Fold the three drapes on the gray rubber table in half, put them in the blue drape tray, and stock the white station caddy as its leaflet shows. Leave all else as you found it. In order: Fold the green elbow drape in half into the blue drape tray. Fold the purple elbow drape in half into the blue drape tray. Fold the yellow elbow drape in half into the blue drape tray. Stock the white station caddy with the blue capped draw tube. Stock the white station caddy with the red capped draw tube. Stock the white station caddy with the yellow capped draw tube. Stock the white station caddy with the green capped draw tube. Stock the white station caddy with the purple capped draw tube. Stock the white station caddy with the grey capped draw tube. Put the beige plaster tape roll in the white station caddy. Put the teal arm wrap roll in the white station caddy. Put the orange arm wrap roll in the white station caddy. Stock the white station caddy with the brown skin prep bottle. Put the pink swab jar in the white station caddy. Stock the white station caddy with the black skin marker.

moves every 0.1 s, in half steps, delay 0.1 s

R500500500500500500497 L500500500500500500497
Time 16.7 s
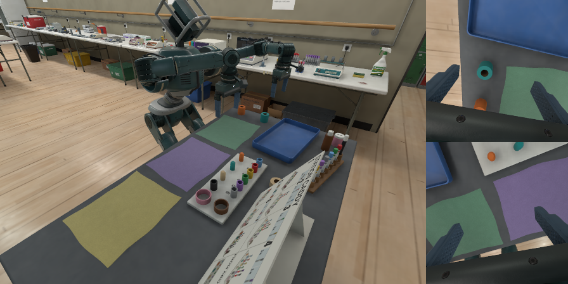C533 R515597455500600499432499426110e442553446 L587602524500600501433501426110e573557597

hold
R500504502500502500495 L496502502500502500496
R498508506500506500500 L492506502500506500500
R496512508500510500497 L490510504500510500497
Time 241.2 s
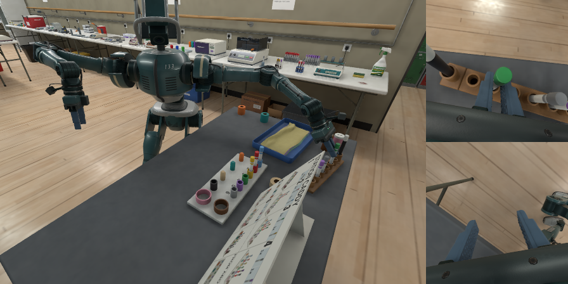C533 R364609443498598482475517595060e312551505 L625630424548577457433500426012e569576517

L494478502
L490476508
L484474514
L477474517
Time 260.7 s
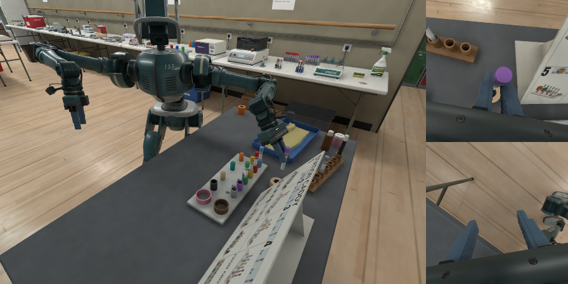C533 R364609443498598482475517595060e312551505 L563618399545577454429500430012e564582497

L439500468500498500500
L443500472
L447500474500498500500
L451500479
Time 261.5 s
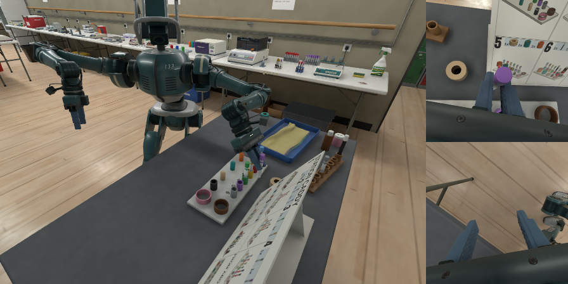C533 R364609443498598482475517595060e312551505 L541618389546577455430500428012e553587479

L474506503
L476508507
L474512507
L474516507
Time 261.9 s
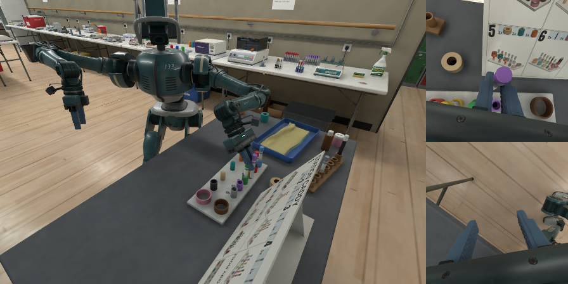C533 R364609443498598482475517595060e312551505 L535619390546576455430500429012e552588477

L476518507
L478516507
L480516507
L484514506
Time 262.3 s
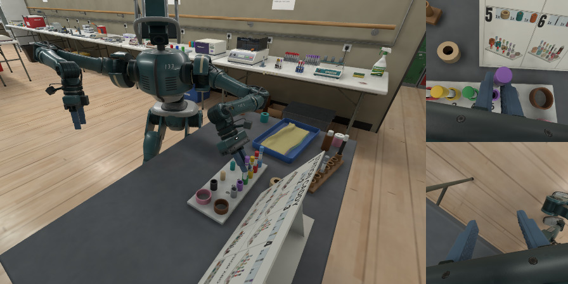C533 R364609443498598482475517595060e312551505 L529623392546576455430500428012e550589476

L486512506
L490510504
L494506502
hold
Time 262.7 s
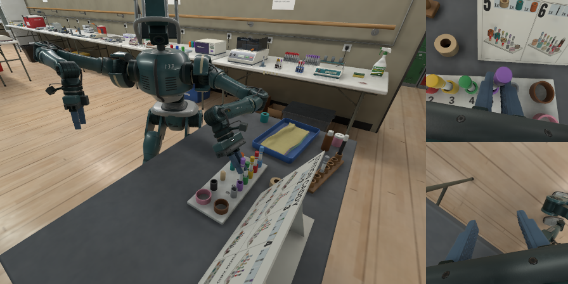C533 R364609443498598482475517595060e312551505 L527625393546576455430500429012e550591475

hold
L500500500
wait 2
L500502500
L500504500
L500508500
L500508500
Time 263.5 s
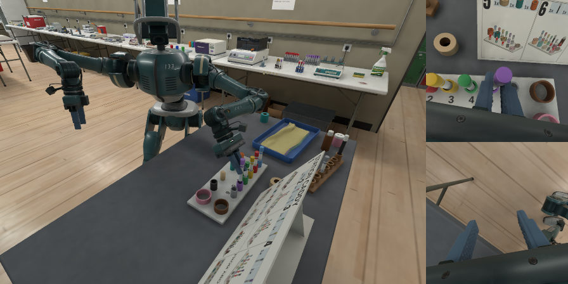C533 R364609443498598482475517595060e312551505 L526626393546577455430500428012e550591475

L500510500
L500512500
L500514500
L500516500
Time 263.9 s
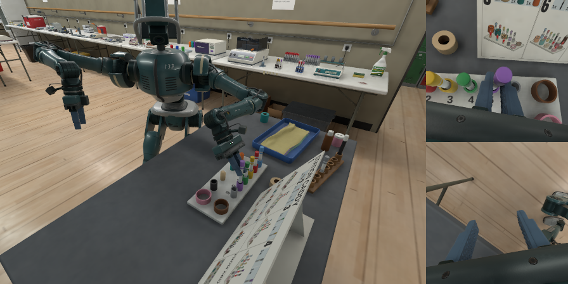C533 R364609443498598482475517595060e312551505 L526628393546577455430500428012e550592475

L500518500
L500516500
L500514500
L500514500
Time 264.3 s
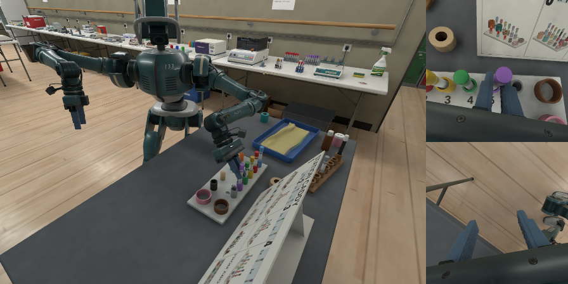C533 R364609443498598482475517595060e312551505 L526632393546576455430500428012e549593476

L500512500
L500510500
L500508500
L500508500
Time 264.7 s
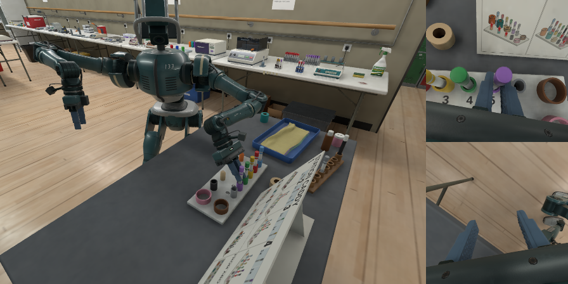C533 R364609443498598482475517595060e312551505 L526634393546577455430500428012e549594476

L500508500
L500506500
L500504500
hold
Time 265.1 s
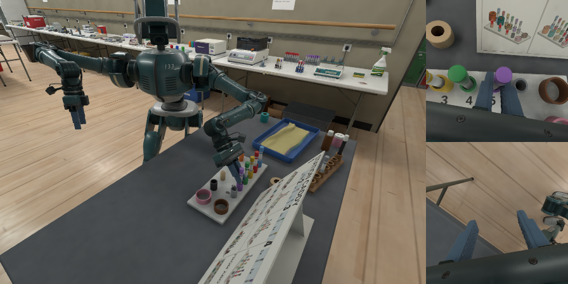C533 R364609443498598482475517595060e312551505 L526636393546577455430500428012e549595476

hold
hold
L500500500500500500515
hold
hold
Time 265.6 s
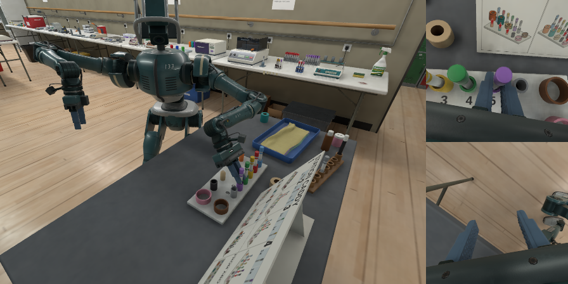C533 R364609443498598482475517595060e312551505 L526636393546577455430500428016e549595476

hold
hold
hold
hold
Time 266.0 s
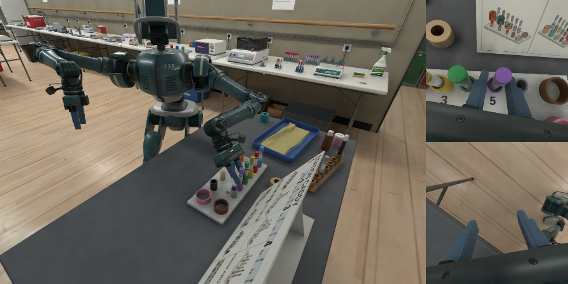C533 R364609443498598482475517595060e312551505 L526636393546577455430500428027e549595476

hold
L498496502
L496492504e502490498
L494488506
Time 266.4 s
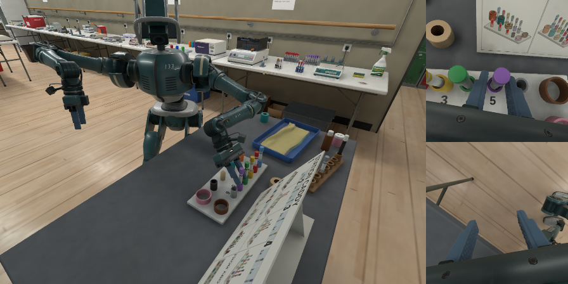C533 R364609443498598482475517595060e312551505 L526636393546577455430500428027e549595476

L492482508
L492480510
L490478510
L492480510
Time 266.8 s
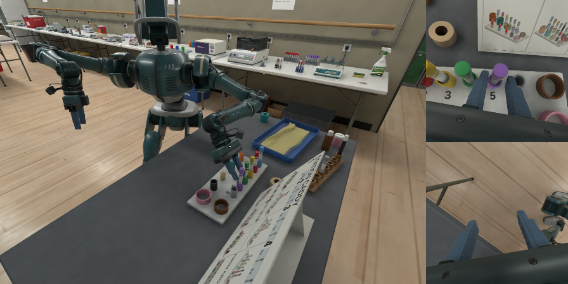C533 R364609443498598482475517595060e312551505 L524632395546576455430500429027e550593476

L492486506
L496492504
hold
hold
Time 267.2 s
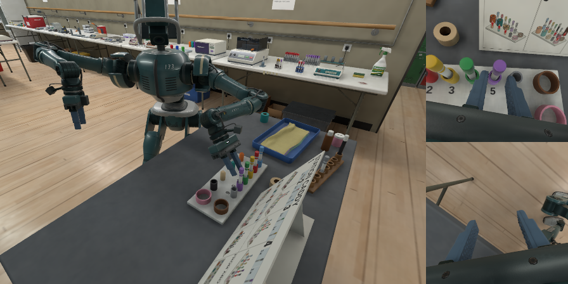C533 R364609443498598482475517595060e312551505 L523629396546576455430500429027e550592475

hold
L500494500
L500484500
L502474500
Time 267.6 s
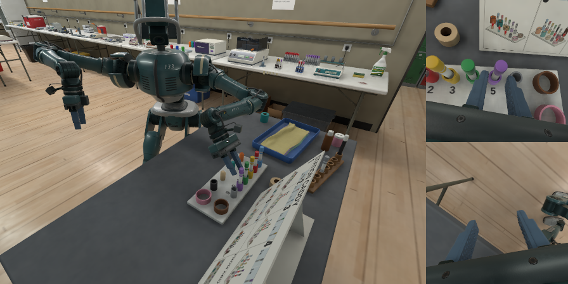C533 R364609443498598482475517595060e312551505 L523628396546576455430500428027e550592475

L502466500
L502464500
L504466500
L506472500
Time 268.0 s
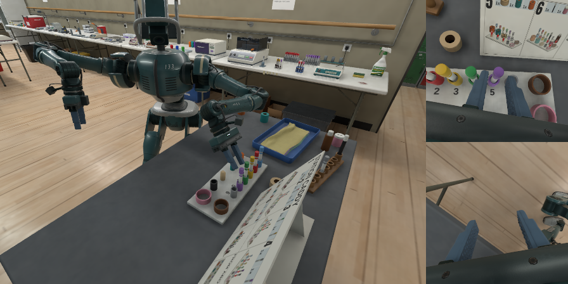C533 R364609443498598482475517595060e312551505 L523621396546576455430500429027e550590475

L504480500
L508492500
L514498502
L520500505
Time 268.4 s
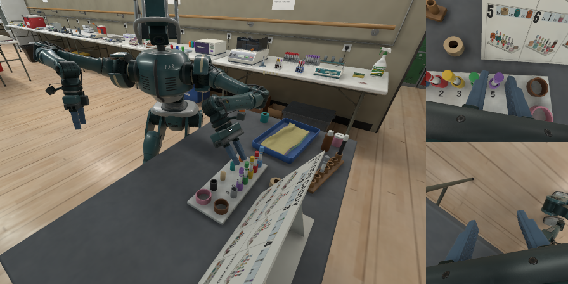C533 R364609443498598482475517595060e312551505 L525617396546576455430500428027e551588475

L526500507
L534500509
L540500511
L546500511
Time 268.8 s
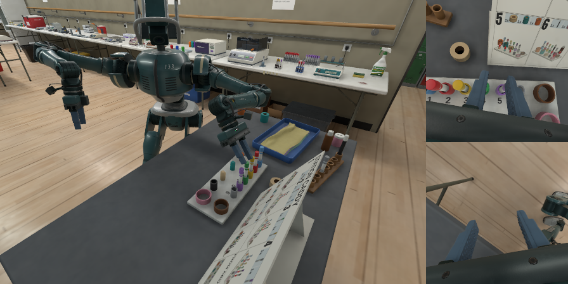C533 R364609443498598482475517595060e312551505 L532617398546576455430500428027e554588479

L550500513
L554500516
L556500516
L558498516500502500500
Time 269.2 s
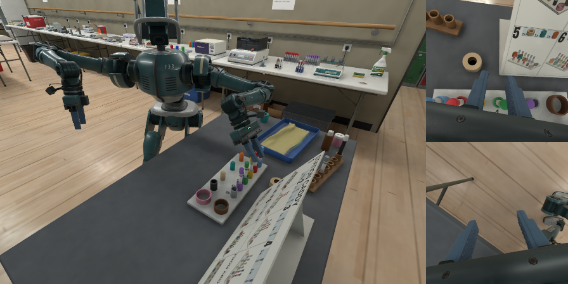C533 R364609443498598482475517595060e312551505 L543617401546576455430500429027e559586487

L560498516
L560500516
L560500516
L560500516
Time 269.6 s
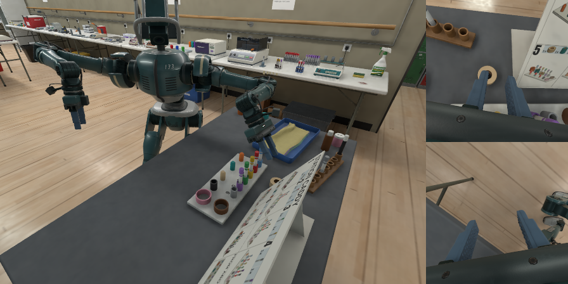C533 R364609443498598482475517595060e312551505 L554617404546577455429500429027e564584496

L560500516
L556500516
L554498516
L550498513
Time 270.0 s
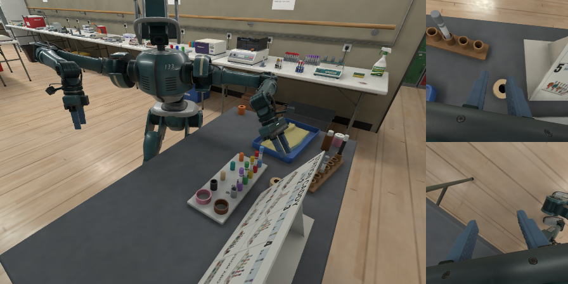C533 R364609443498598482475517595060e312551505 L569617408546577455429500429027e567581504

L548500513
L544502513
L544504511
L546508511
